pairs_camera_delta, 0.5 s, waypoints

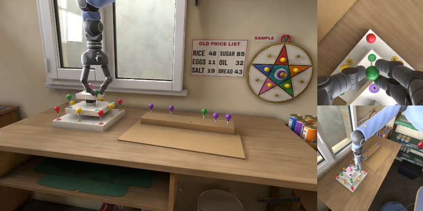R -274 -67 892, -2 97 25, -90 9 -42, 13, tips 0 -18 176, 15 18 177, -15 18 178. Base. Camera 1196, 2 -96 -26

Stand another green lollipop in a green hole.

position x=+0 y=+5 z=-2 grip=-13 thumb thumb_x=+0 thumb_y=+8 thumb_z=-4 index index_x=+0 index_y=-7 index_z=-2 middle middle_x=+0 middle_y=-7 middle_z=-3 | base forward=+0 left=+0 turn_left=+0.0
